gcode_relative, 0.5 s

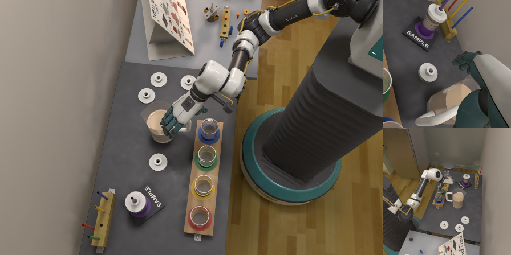R 445 -403 192, -1 -1 -100, 95 -32 -1, 96, tips 15 -28 114, 21 121 115, 4 121 115, -12 122 112, -29 118 91. Base. Camera 791 -155 1275, -30 -20 -93, -56 83 0

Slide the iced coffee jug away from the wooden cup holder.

G91 G1 X6.5 Y-18.6 Z7.9 A-0.2 B-0.5 C-20.2 S96.0
